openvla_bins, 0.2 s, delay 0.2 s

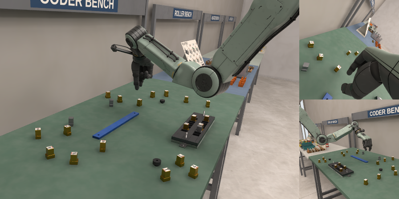R -48 -68 1254, -8 93 37, 30 -33 89, 15, tips 20 33 148, 21 80 150, 8 52 90, -13 49 79. Base. Camera 1323, 9 -95 -31

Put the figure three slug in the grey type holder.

128 128 128 128 128 128 31 128 128 128 128 128 128 128 128 128 128 128 128 163 126 109
